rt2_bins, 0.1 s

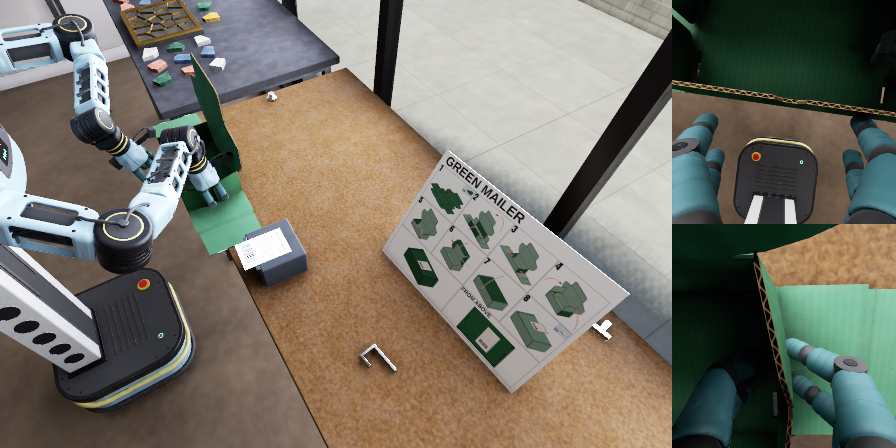R 489 -130 801, 17 1 -99, -3 -100 -1, 0, tips 17 -5 129, 19 7 130, -19 13 128, -19 -31 131. L 369 2 836, 34 4 -94, 11 -99 0, 112, tips 19 66 130, 19 -66 131, -19 -66 131, -19 66 131. Base. Camera 398 -933 1629, 31 53 -79, 86 -51 -1

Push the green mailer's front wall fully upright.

0 128 128 128 128 128 128 255 128 128 128 128 128 128 128 125 127 128 128 128 128 128 128 128 128 128 0 128 128 128 128 128 128 128 128 128 128 128 128 128 128 128
